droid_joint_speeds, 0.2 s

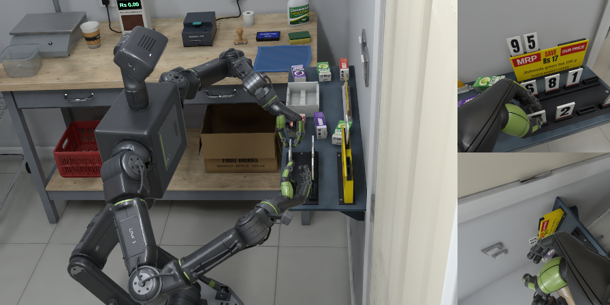R joints 33 50 -22 107 124 -42 96, 501 -141 208, 5 84 54, 62 40 -68, 27, tips 15 26 125, 24 68 126, 7 67 126, -10 40 66, -21 39 59. L joints 66 66 -59 135 57 -70 88, 434 166 66, 9 -46 -88, -98 -19 0, 6, tips 15 -35 124, 24 -56 126, 6 -56 125, -10 -40 66, -22 -40 59. Torso joints 411. Base. Camera 707 -1403 1188, -24 78 -58, 97 22 -10

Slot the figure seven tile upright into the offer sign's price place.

[0.00, 0.00, 0.00, 0.00, 0.00, 0.00, 0.00, 0.72, 0.000, 0.000, 0.000, 0.000, 0.000, 0.000, 0.000, 0.000, 0.000, 0.000, 0.000, 0.000, 0.000, 0.000, 0.000, 0.00, 0.00, 0.00, 0.00, 0.00, 0.00, 0.00, 1.00, 0.000, -0.011, 0.000, 0.000, 0.017, 0.000, 0.000, 0.017, 0.000, 0.000, 0.000, 0.000, 0.000, 0.000, 0.000, 0.000, 0.000, 0.000, 0.00]
